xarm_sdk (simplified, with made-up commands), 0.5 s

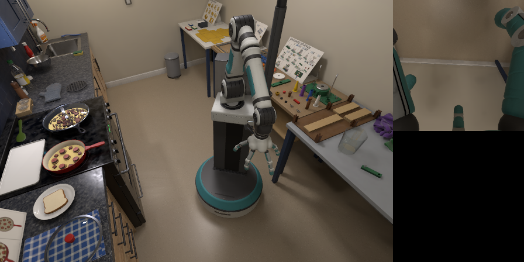R 451 174 326, 0 1 -100, 22 98 1, 158, tips 0 -106 137, 74 -23 147, 58 81 142, -58 81 142, -74 -24 147. Base. Camera 1117 121 1125, -68 -23 -70, -26 96 -7
arm.set_servo_cartesian([450.6, 174.4, 325.5, 179.6, -0.2, 167.3])
arm.set_gripper_position(850)
arm.move_thumb(0.0, -106.0, 137.4)
arm.move_index(73.9, -23.5, 147.3)
arm.move_middle(58.5, 80.6, 141.8)
arm.move_ring(-58.5, 80.6, 142.2)
arm.move_little(-73.8, -23.8, 146.7)
base.move(0.0, 0.0, 0.0)

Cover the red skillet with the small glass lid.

arm.set_servo_cartesian([455.0, 168.1, 325.7, 179.9, -0.1, 167.1])
arm.move_thumb(0.0, -106.0, 137.3)
arm.move_index(73.9, -23.5, 147.2)
arm.move_middle(58.5, 80.5, 141.8)
arm.move_ring(-58.5, 80.5, 142.2)
arm.move_little(-74.3, -24.3, 147.1)
